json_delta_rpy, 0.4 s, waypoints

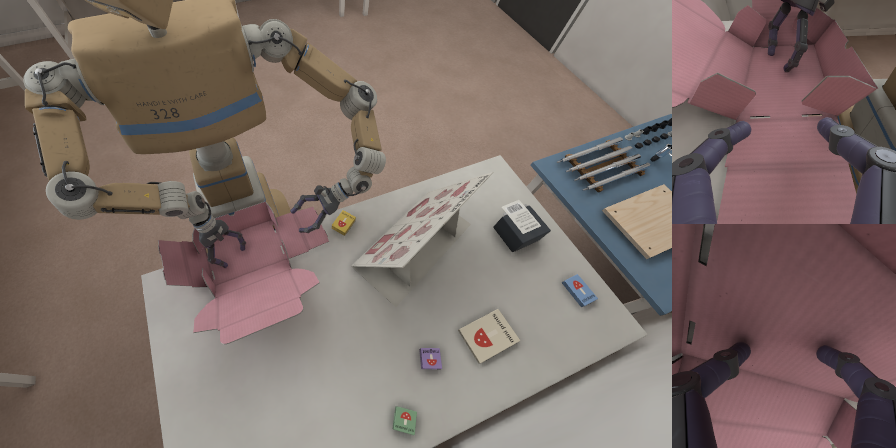R 401 -34 19, 35 21 -91, -50 87 1, 60, tips 0 -39 146, 0 38 146. L 386 202 85, 3 -88 -47, -100 -3 0, 60, tips 0 39 146, 0 -38 147. Base. Camera 918 99 1023, -44 20 -88, 37 93 2

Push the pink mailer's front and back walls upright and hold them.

{"right": {"position": {"x": 0.1, "y": -1.8, "z": -8.7}, "rotation": {"roll": -0.5, "pitch": 0.1, "yaw": -0.2}, "grip": 0.50, "thumb": {"thumb_x": 0.0, "thumb_y": 2.2, "thumb_z": 0.3}, "index": {"index_x": 0.0, "index_y": 3.3, "index_z": 1.9}}, "left": {"position": {"x": 0.6, "y": -0.1, "z": 0.1}, "rotation": {"roll": 0.1, "pitch": 0.1, "yaw": -0.2}, "grip": 1.00, "thumb": {"thumb_x": 0.0, "thumb_y": 55.1, "thumb_z": -13.4}, "index": {"index_x": 0.0, "index_y": -57.9, "index_z": -13.8}}, "base": {"forward": -0.2, "left": 0.1, "turn_left": 0.0}}
